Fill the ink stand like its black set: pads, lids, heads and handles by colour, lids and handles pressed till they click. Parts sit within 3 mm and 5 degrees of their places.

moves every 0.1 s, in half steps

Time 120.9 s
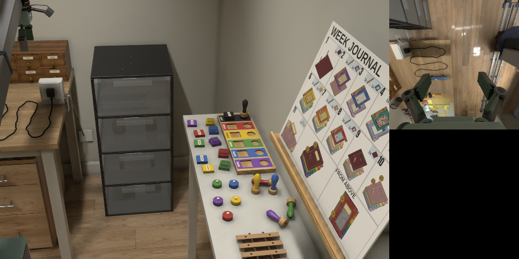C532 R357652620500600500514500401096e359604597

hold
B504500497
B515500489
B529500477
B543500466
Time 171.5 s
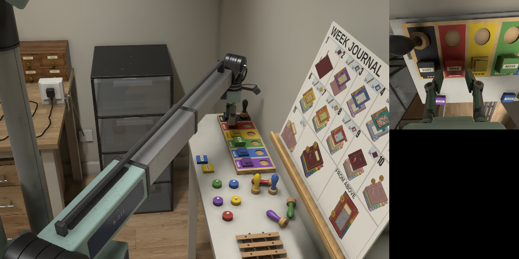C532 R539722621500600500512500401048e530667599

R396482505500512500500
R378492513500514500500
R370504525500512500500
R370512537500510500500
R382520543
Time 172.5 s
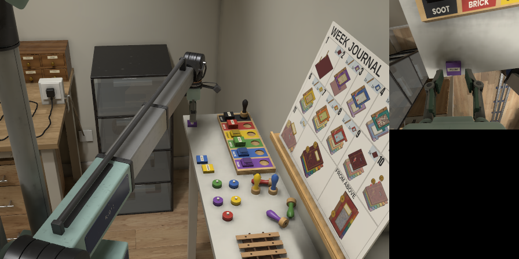C532 R504726631500600500503500400048e496670607

R496510502
hold
hold
hold
R500516500
R500528500500498500500
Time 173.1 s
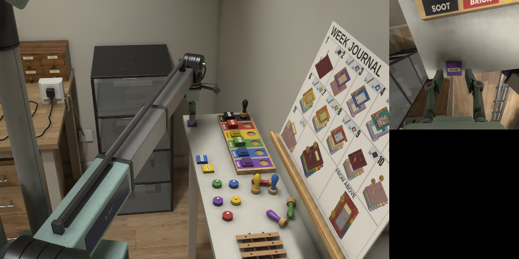C532 R503727631500600500503500400048e496671607

R500536500
R500532500
R500522500
R500512500500500500480
R500506500
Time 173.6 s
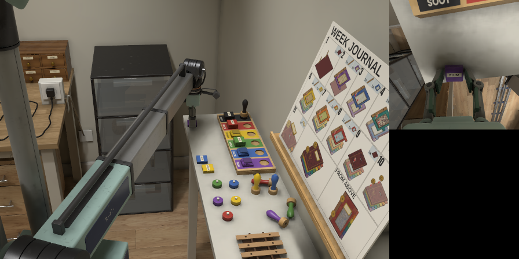C532 R503732631500600500504500400048e496676607

hold
hold
hold
hold
hold
R508494486
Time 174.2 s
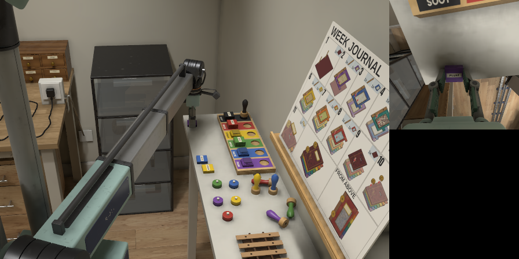C532 R503732631500600500504500400037e496676607

R518486468
R533476440
R549468415500498500500
R561468393
R571468381500496500500
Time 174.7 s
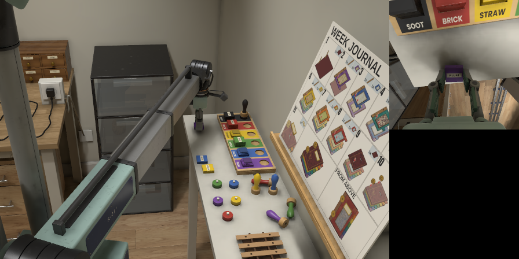C532 R510728620500600500505500400037e501672596

R575470375500494500500
R579472373
R581474373498494500500
R583476375498494500500
R587480375498494500500
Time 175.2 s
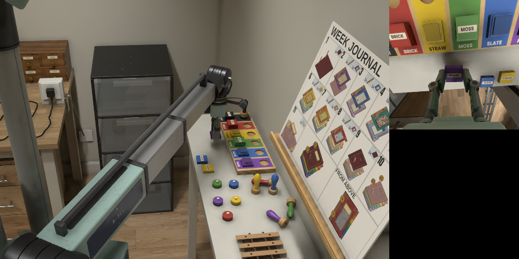C532 R527722593500600500509500400037e514668573

R589482377500494500500
R589484377500494500500
R589486379500494500500
R585490385
R579494397498496498500
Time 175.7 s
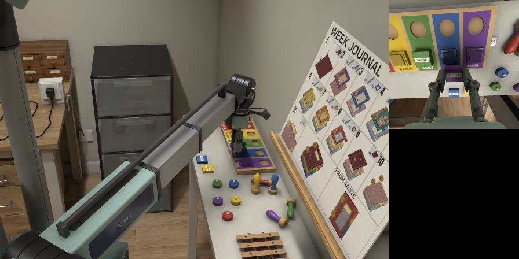C532 R544720570499600501512501401037e529665551

R563500419
R545506441
R528510466
R514512484
R506510494500500500500
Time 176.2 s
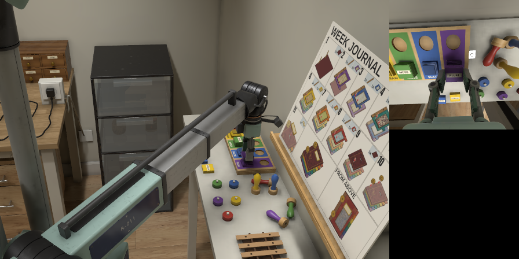C532 R551721560500600500513500401037e536666540

hold
hold
hold
R500508500
R500516500
R500522500
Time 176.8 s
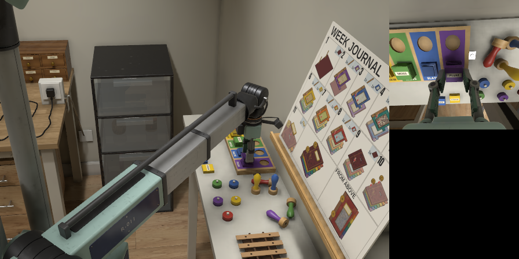C532 R551722560500600500513500401037e536667540

R500522500
R500522500
R500520500
R500520500
R500522500
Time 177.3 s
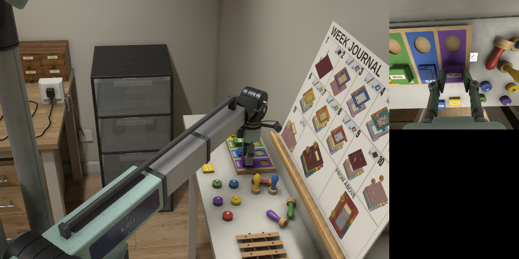C532 R551725560500600500513500401037e536670540

hold
hold
R500514500
R500510500
R500506500
R500502500
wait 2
R500500500500500500511
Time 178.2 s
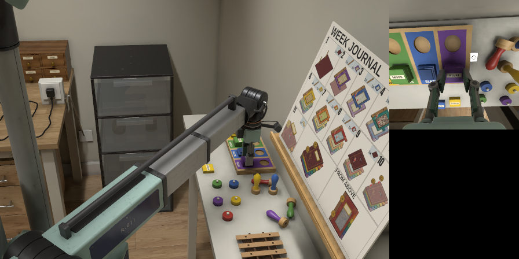C532 R551725560500600500513500401037e536670540

hold
hold
hold
hold
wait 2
R494484502500510500500
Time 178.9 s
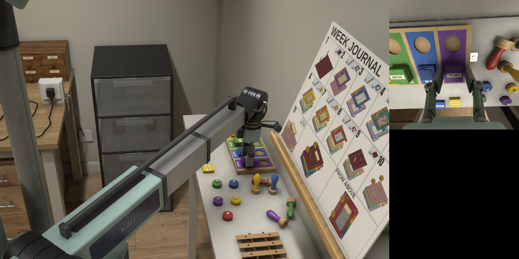C532 R551725560500600500513500401048e536670540

R486472504500522500500
R468462508500540500500
R454464511500554500500
R442470511500566500500
R434476509500572500500
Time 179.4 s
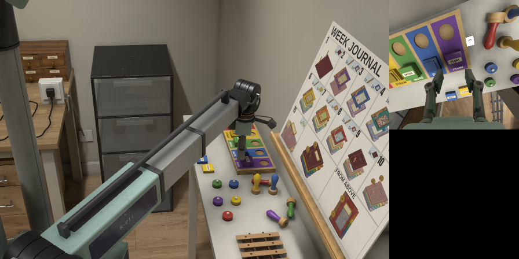C532 R544719562500600500483500401048e531665541

R432482505500576500500
R434486501500580500500
R436488497500580500500
R438492493500580500500
R438494487500580500500
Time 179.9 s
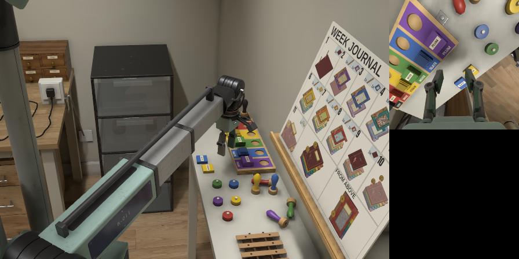C532 R531717561500600500435500424048e519662541

R436498483500580500500
R436506479502580500500
R438514477502578500500
R446530479502574502500
R458542482500564502500
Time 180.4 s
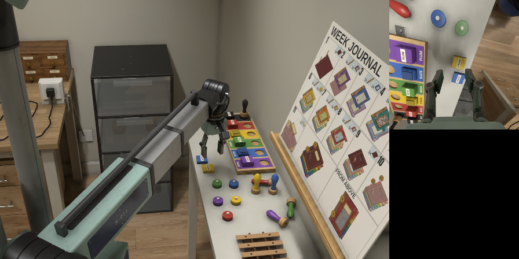C532 R520718558500600500408501462048e508664536

R474548488500550502500
R486544494500536500500
R494532498
R498522500500510500500
R500514500
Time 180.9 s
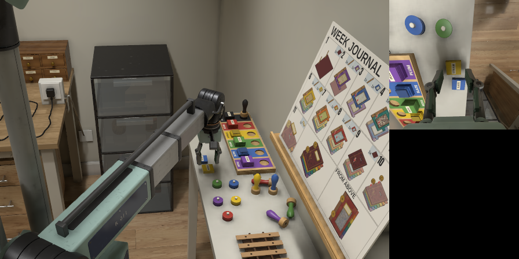C532 R517726556500600500401500485048e505670534

hold
hold
hold
hold
R500514498
R502528498
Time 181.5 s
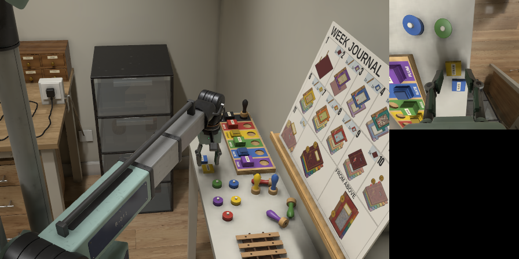C532 R517727556500600500401500486048e505671534

R502534498
R502532500
hold
R500512500500500500480
R500506500
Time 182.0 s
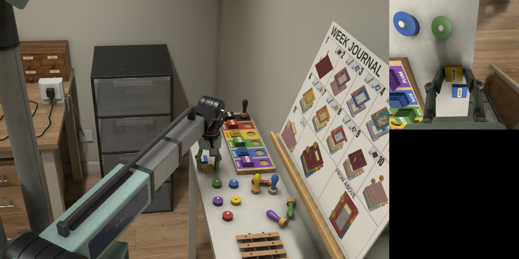C532 R517732556500600500401500486047e505676534

R500504500
hold
hold
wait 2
R504486510
R510472524
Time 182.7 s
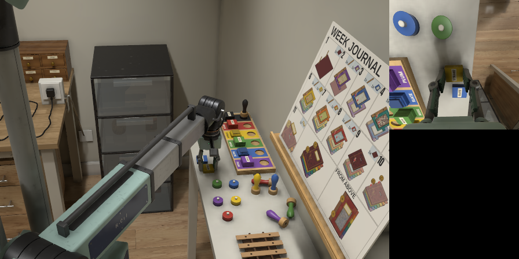C532 R517732556500600500401500486037e506676534

R521456552
R533452578
R547452603
R555458617
R561464625
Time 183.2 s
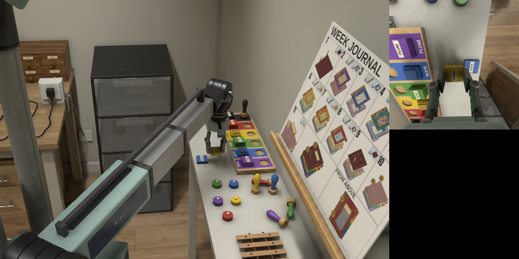C532 R525723573500600500401500486037e512668549

R567472627500502500500
R571478627
R575484623
R573490615
R567494601
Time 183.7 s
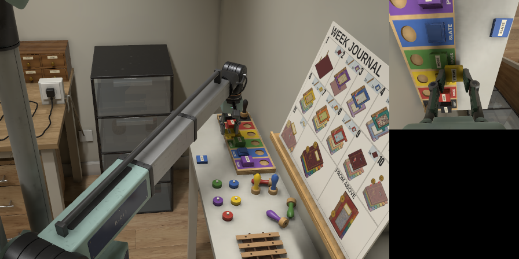C532 R539719597499600499401499486037e526664574

R553502577
R537508554
R520512530
R510514514
hold
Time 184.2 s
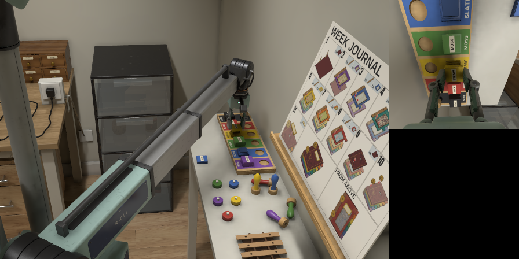C532 R545721606500600500401500486037e533665584

hold
hold
hold
R500508500
R502516502
R502522502
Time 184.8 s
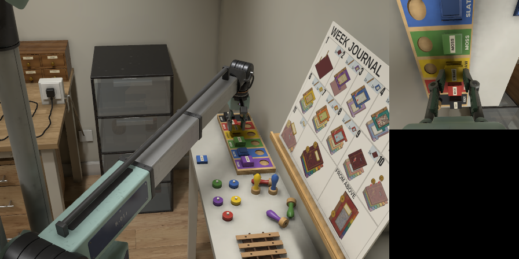C532 R545722606500600500401500486037e533667584

R502524502
R500522500
R500520500
R500518500
R500522500
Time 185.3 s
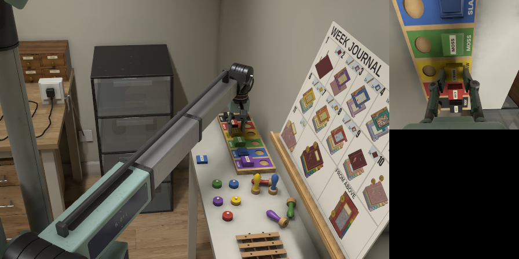C532 R545725606500600500401500486037e533670585

hold
hold
R500514500
R500510500
R500506500
R500502500
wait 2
R500500500500500500511
hold
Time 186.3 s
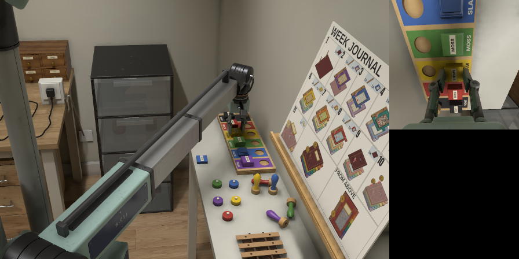C532 R545725606500600500401500486037e533670585

hold
hold
hold
hold
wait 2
R496482494500490500500
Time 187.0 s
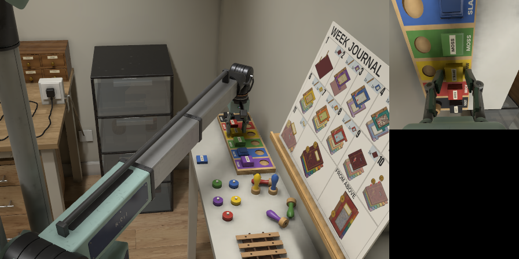C532 R545725606500600500401500486048e533670585

R490468486500480500500
R476456468500464500500
R461456452500450500500
R449462441500436500500
R443470435500428500500
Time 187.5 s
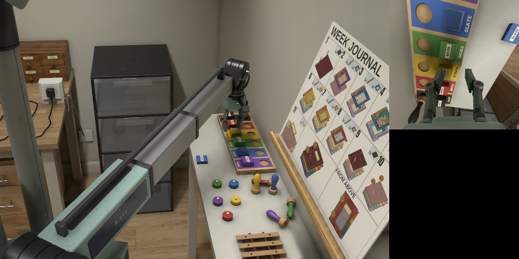C532 R539718599500600500409500459048e529664578

R441478435500422500500
R443486435500420500500
R443494437500420500500
R445500437500420500500
R443506439500420500500
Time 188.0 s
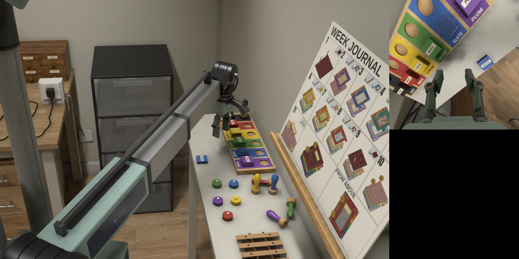C532 R528716586500600500443500418048e518661565

R443510437500420500500
R441516437500422500500
R439524435498422500500
R441532437498428500500
R445540443498436500500
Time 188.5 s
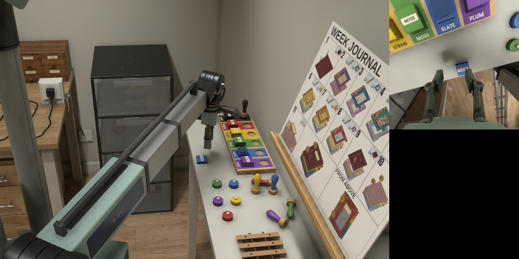C532 R517720574500600500491500400048e507664553

R458542456500452500500
R474538472500468500500
R488530486500482500500
R496522494
R498514498
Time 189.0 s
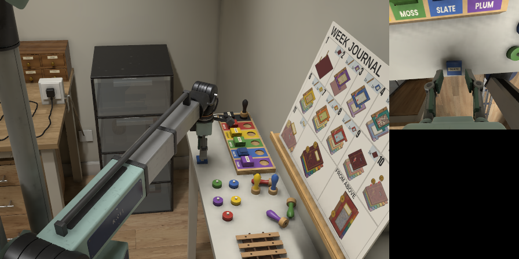C532 R512726569500600500510500400048e502670547

hold
hold
hold
R500514500500502500500
R500528500
R500536500
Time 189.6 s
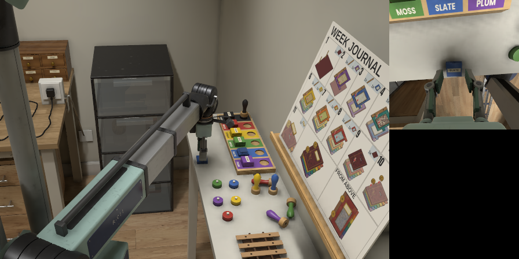C532 R512728569500600500509500400048e501672547

R502532500
R500522500
R500512500500500500480
R500506500
hold
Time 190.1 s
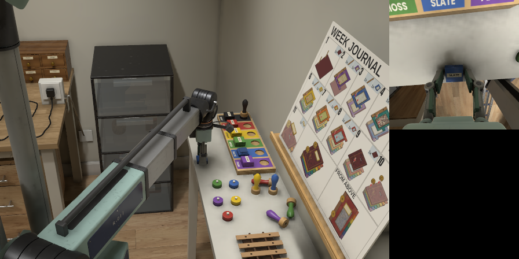C532 R512732569500600500509500400047e501676547

hold
hold
hold
hold
R514488502
R532472506
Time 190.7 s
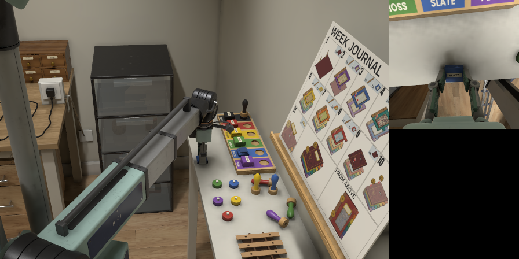C532 R512732569500600500509500400037e502676547

R562454511500498500500
R590446517500496500500
R614446521500494500500
R630450523500492500500
R632462520
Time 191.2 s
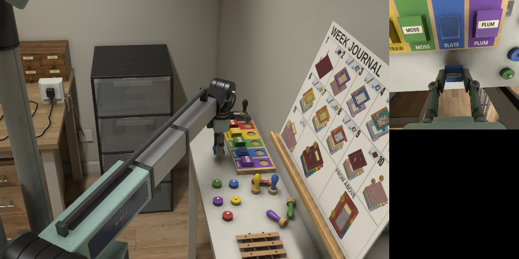C532 R529723573500600500512500401037e517668551

R626474519
R600488515
R572498511
R542508506
R520512502
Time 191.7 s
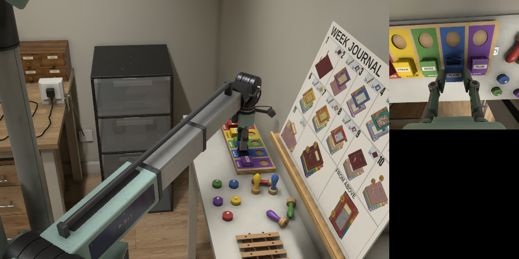C532 R548720575500600500513500401037e534665555

hold
hold
hold
hold
R500508502500498500500
R502516502
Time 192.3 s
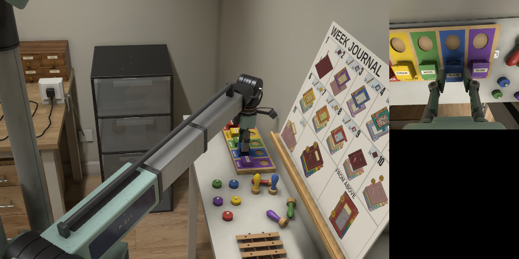C532 R549722575500600500514500401037e535666555

R502522502
R502524500
R500522500
R500520500
R500518500
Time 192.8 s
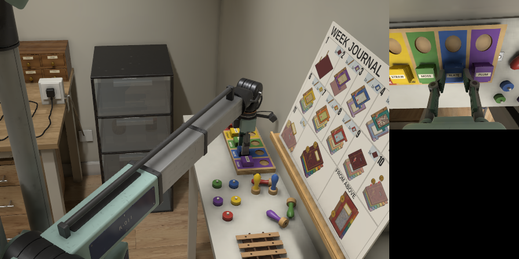C532 R549725576500600500514500401037e535670555

R500522500
hold
hold
R500514500
R500510500
R500506500
R500502500
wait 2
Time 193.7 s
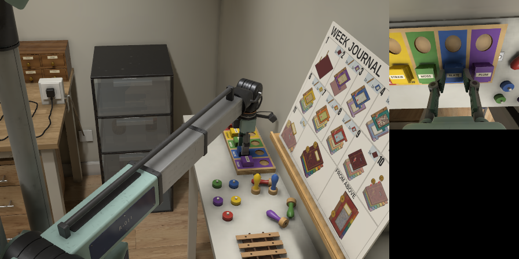C532 R549726576500600500514500401037e535670555

R500500500500500500511
hold
hold
hold
hold
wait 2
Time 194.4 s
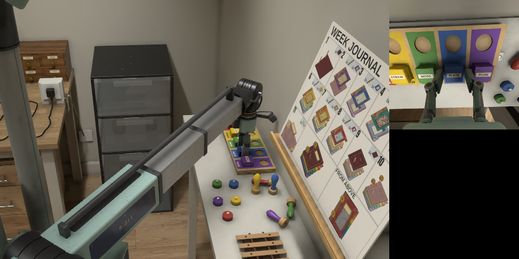C532 R549726576500600500514500401048e535670555

R498482494
R496466486
R490456460500500496500
R483460434502500492495
R475474402502500484500
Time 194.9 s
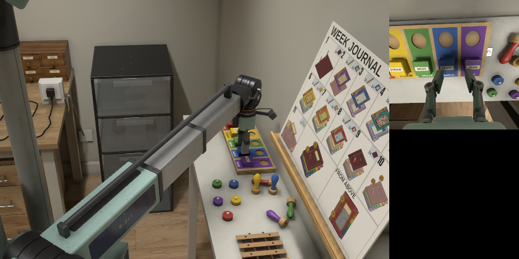C532 R548720571502600500514500401048e533665550

R471486378504500478500
R464500364504500476500
R464508360502502478500
R464516368502502484500
R467520384
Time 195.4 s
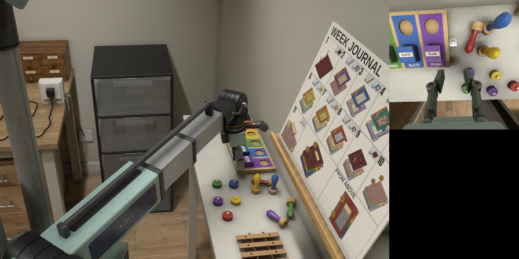C532 R541720544516599503513500401043e519666525

R473522410500500496500
R481522438
R490522466
R496518484
R498512494
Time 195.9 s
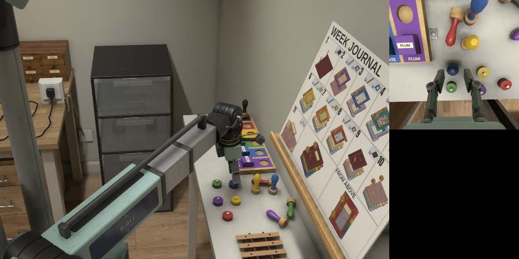C532 R538724534517598503514500401043e514669512

hold
hold
hold
R500514504
R498528508
R498536508
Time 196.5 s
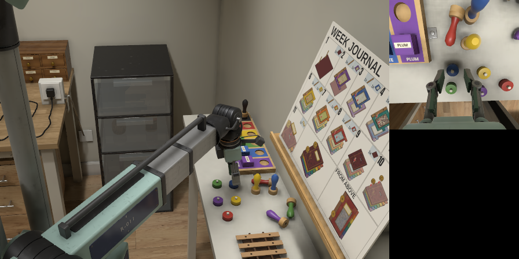C532 R538726534517598502514500401043e514671513

R498536504
R500526502
R500514500500500500478
R500508500
hold
